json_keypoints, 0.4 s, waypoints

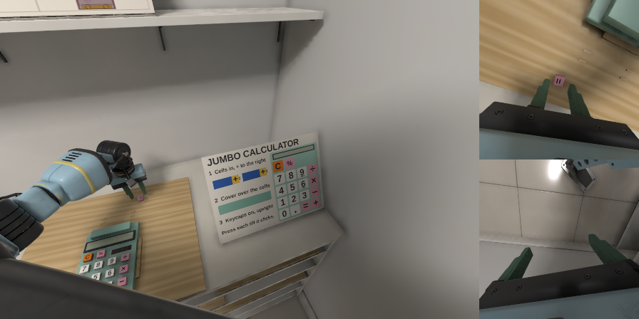R 40 -338 445, 1 0 -100, 62 79 0, 110. L 499 508 846, 1 -1 -100, -63 78 -1, 36. Base. Head 12 41. Camera 112 17 1439, 74 16 -66, 21 -98 0
{"right": {"points": [39.7, -337.8, 564.7, 0.1, -388.7, 444.4, 80.6, -286.6, 445.0]}, "left": {"points": [498.0, 508.9, 966.4, 481.3, 529.5, 846.1, 516.4, 485.8, 846.8]}, "base": [0.0, 0.0, 0.000], "head": [0.210, 0.715]}

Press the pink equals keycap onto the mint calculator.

{"right": {"points": [39.5, -337.7, 564.7, -0.1, -388.6, 444.4, 80.4, -286.5, 445.0]}, "left": {"points": [498.3, 509.2, 962.4, 482.0, 530.6, 842.2, 517.2, 486.9, 842.7]}, "base": [0.0, 0.1, 0.000]}
